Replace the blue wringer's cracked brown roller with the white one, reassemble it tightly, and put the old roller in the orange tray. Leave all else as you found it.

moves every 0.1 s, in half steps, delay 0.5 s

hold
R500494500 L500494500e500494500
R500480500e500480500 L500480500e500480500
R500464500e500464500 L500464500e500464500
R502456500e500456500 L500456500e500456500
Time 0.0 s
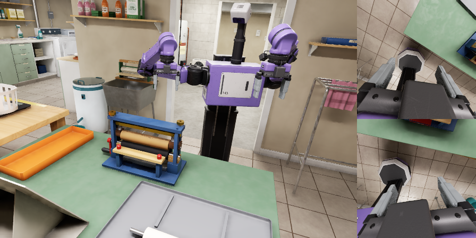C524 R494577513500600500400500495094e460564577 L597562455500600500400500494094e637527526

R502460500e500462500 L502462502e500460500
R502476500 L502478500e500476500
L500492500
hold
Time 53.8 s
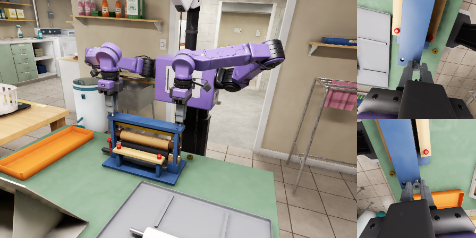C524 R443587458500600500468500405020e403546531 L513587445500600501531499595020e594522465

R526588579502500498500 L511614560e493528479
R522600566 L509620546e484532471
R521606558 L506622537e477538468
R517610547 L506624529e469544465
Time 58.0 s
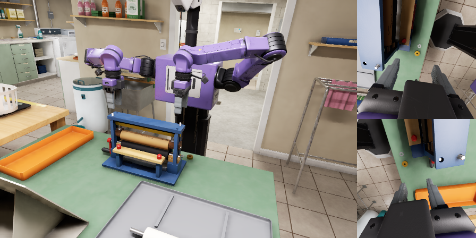C524 R437589483500600500469500405046e393550554 L512583470499600500532500595075e596516470

L399538444e394528478
L409558450e404540477
L429560461e426540481
L450550470e448532486
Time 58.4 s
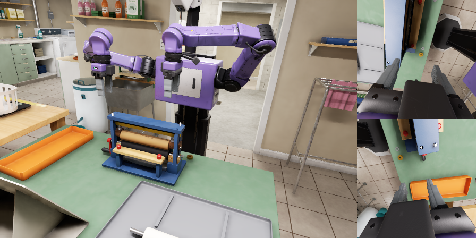C524 R429575478500600500468500405046e395544552 L500566463500600501532500595075e586510473

L472532484e473518492
Le488508496
hold
hold
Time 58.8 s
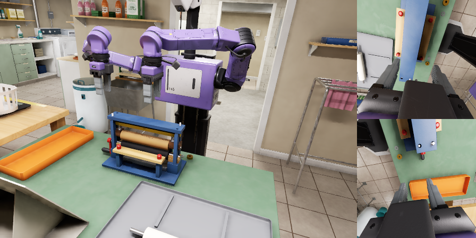C524 R428574478500600500468500405046e395543551 L482572454500600501532499595075e567514470

hold
L500528500
L502556500
L502578500500500498500
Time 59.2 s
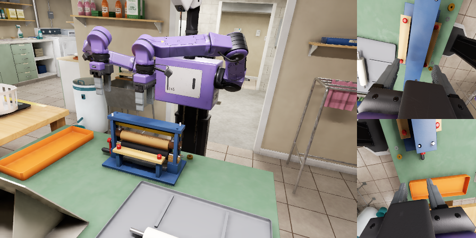C524 R429574478500600500468500405046e395543551 L477578451500600501532499595075e560519468

L502576500e497528481
L500558502e496524483
L500538502
L500520500
L502512500
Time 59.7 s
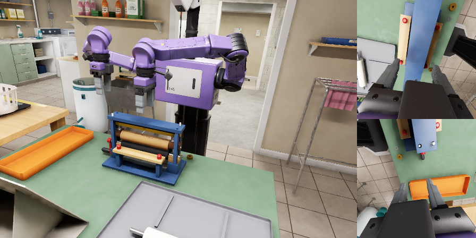C524 R429574478500600500468500405046e395543551 L478582451500600500532500595075e560520467

L500506500
L500502500
hold
L500498500500500500471
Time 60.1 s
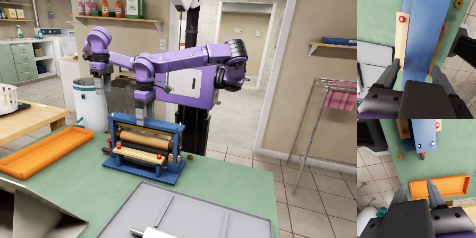C524 R428574478500600500468500405046e395543551 L478594451500600501532499595075e559524464

hold
hold
hold
hold
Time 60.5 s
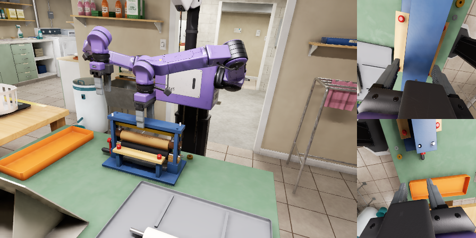C524 R429574478500600500468500405046e395543551 L478595451500600500532500595075e559525464

hold
L500484500
L500468500
L500454500
L500450500
L502448500
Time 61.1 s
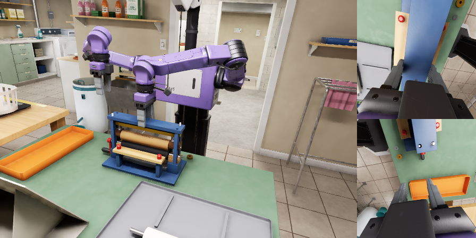C524 R429574478500600500468500405046e395543551 L478595451500600500532500595056e559525464

L506436499
L519418493e523478512
R504500499 L539402486
R524502489 L564400479
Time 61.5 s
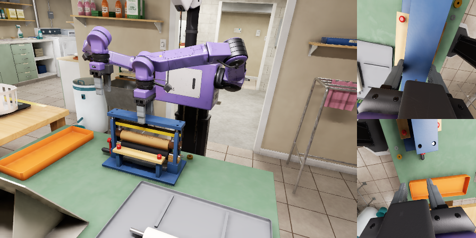C524 R428574478500600500468500405046e395543551 L478590451501600501532499595056e559523465

R548508475 L583406472
R577514461 L598420466
R595518450e532490426 L607434462e588488507
R605520445e541492415 L616450459
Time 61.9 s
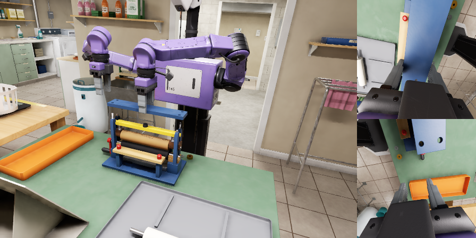C524 R428574478500600500468500405046e395543551 L480578450500600500532499595056e561519467

R607522446e548496414 L620464458
R607520446e555494415 L622482458
R607520446e561496418 L622498458
R605520445e567498421 L619518460
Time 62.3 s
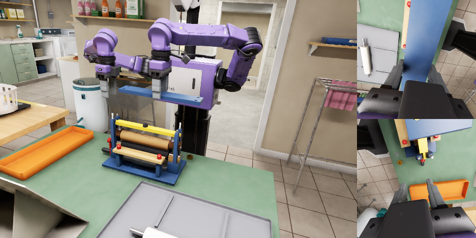C524 R438576473500600500468500405046e398541546 L495563445500600500532500595056e573514469

R601520447e570502428 L618536459
R586516456e561504443 L609554462
R564512467e549502459 L600570465
R535506483e526504478 L589582471
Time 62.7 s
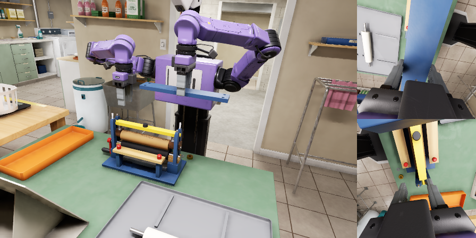C524 R457580462500600501468500405046e406540530 L516557437500600500532500595056e590514470

L579592476
L566602480
L557608482
L549614485
